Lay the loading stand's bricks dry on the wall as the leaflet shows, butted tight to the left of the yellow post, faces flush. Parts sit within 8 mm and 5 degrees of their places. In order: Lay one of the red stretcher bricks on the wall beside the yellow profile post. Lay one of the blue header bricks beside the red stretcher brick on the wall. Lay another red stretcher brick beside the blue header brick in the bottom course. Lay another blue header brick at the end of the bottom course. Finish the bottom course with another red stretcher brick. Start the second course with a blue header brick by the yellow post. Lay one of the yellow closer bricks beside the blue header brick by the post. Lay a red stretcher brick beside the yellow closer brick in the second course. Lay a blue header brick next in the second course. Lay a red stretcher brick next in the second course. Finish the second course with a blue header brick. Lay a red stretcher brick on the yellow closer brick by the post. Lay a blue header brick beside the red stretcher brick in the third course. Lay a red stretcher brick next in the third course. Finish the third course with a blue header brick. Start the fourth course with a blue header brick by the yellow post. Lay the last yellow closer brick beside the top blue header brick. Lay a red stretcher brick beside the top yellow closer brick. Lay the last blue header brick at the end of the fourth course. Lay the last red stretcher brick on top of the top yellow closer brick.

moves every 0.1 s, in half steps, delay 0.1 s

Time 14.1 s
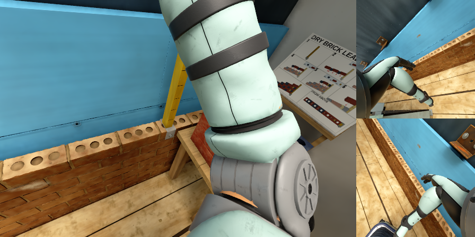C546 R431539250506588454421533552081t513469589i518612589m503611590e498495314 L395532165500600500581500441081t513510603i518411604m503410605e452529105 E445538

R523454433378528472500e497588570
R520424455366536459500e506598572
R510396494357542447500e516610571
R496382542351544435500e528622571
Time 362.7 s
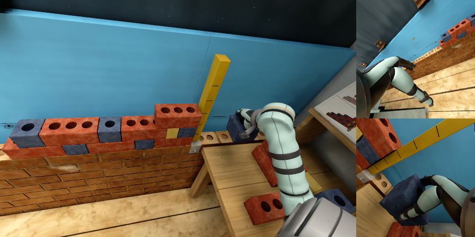C544 R578603357528595517483488598081t512497605i518594600m504590605e602608275 L380531200500600500559500419081t513510603i518411604m503410605e417528124 E463532

R392470507500496506500e454504572
R392470509498496506500e444506577
R392472509498494508500t500532499i500483504m499478500e438502573
R392474511500494508500e431500570
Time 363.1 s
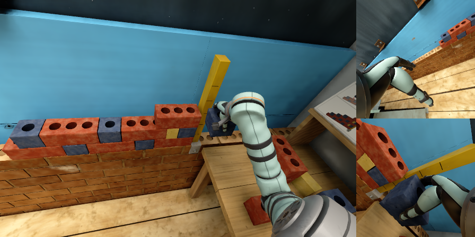C544 R554599358524596517481488597081t512497605i518594600m504590605e591609290 L380532200500600500559500419081t513510603i518411604m503410605e417528124 E463532

R392474511500496508500
R395474513498496506500
R395474515498496506500
R395478515500496506500
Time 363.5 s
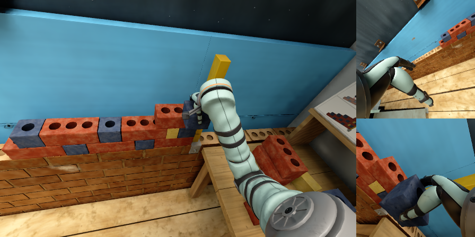C544 R531595360519597516478488597081t512496604i518592600m504589605e574608303 L380532199500600500559500419081t513510603i518411604m503410605e417528124 E463532

R395480515
R395484517
R395488519
R395494523
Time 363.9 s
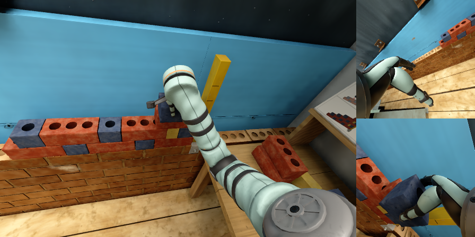C544 R507593363517597516478488597081t512496604i518592600m503589605e555605312 L380532199500600500559500419081t513510603i518411604m503410605e418528123 E463532

R399500525
R413510524
R431522524
R459542522502498504500
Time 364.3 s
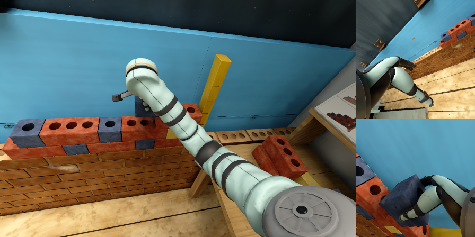C544 R484597369517597516478488597081t512496604i518592600m503589605e540597318 L380532199500600500559500419081t513510603i518411604m503410605e418528123 E463532

R485556519
R505562512e534506500
R514560507t499534500i500486504m500480501e538508498
R514544503
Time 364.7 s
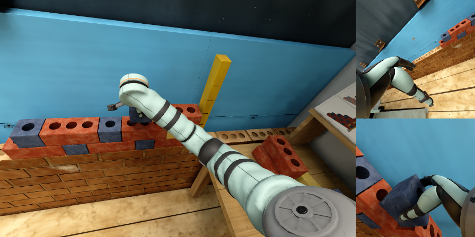C544 R482610372516597516477487597081t512496604i518592600m503589605e544597318 L380532199500600500559500419081t513510603i518411604m503410605e418528123 E463532

R510524499
R506506498
hold
hold
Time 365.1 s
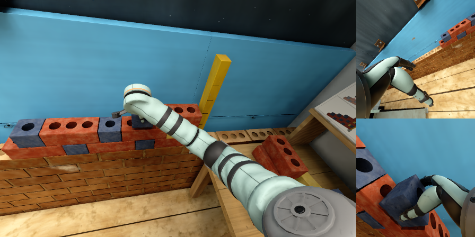C544 R483616373516597516477487597081t512496604i518593600m504589606e548599317 L380531199500600500559500419081t513510603i518411604m503410605e418528123 E463532

hold
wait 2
R504490498
hold
hold
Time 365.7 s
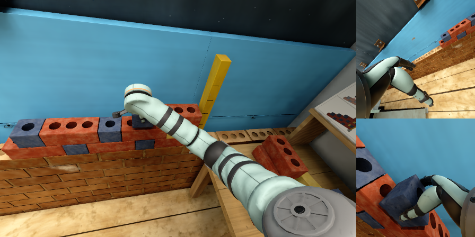C544 R483616373516597516477487597081t512496604i518593600m504589606e548599317 L380531199500600500559500419081t513510603i518411604m503410605e418528123 E463532

hold
R506498498504498502500
R512506497508496502500
R514506497506498502500i500487503m500479500
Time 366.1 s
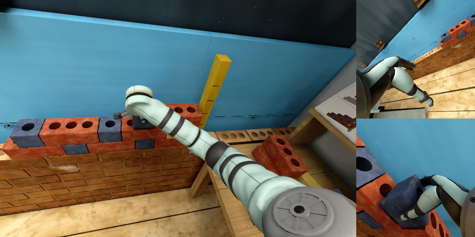C544 R484617373515597519476485596081t512496604i518593600m504589606e550599317 L380532199500600500559500419081t513510603i518411604m503410605e418528123 E463532

R510504497
R504500498
R502502498t500525502i500491503m499484501
Rt500508502i500497502m500495501
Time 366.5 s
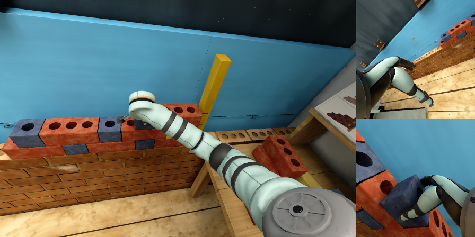C544 R485619373514597520476484596081t512496604i518592600m504589606e553600316 L380531199500600500559500419081t513510603i518411604m503410605e418528123 E463532

Rt500499500i500501500m500501500
Rt500499500i500500499m500501499
Rt500499500i500501499m500501499
Rt500499500i500502499m500502499
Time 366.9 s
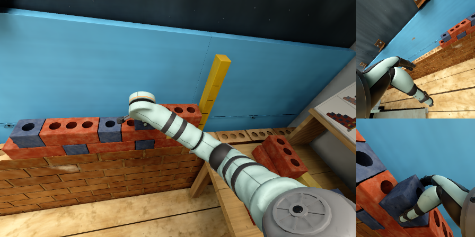C544 R485619373514597520476484596081t512493604i518595599m504592605e553600317 L380532199500600500559500419081t513510603i518411604m503410605e418528124 E463532

Rt500499499i500503498m500502498
Rm500502498
Ri500500499m500501499
Rt500497499i500501500
Rt500493498i500502500
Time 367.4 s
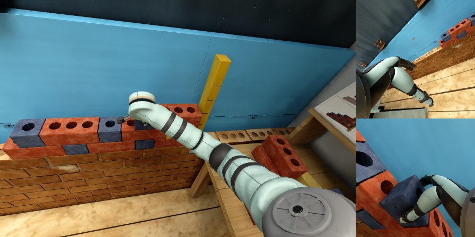C544 R485619373514597520476484596081t512491603i518597597m504594603e553600317 L380532199500600500559500419081t513510603i518411604m503410605e418528124 E463532

Ri500502501
hold
Rt501495497i500504498m500504497
R504488498t500495497m500505496
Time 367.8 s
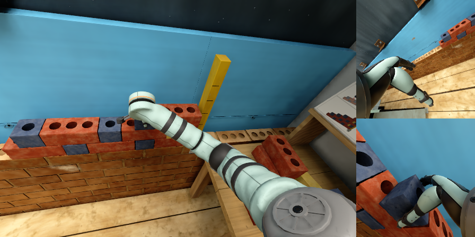C544 R485619373514597520476484596081t512485601i518600598m504594603e553600317 L380532199500600500559500419081t513510603i518411604m503410605e418528124 E463532

R506476496i500502499
R517462489t500497498i500498501
R533454480i500496503
R556460469500506502500e535510488
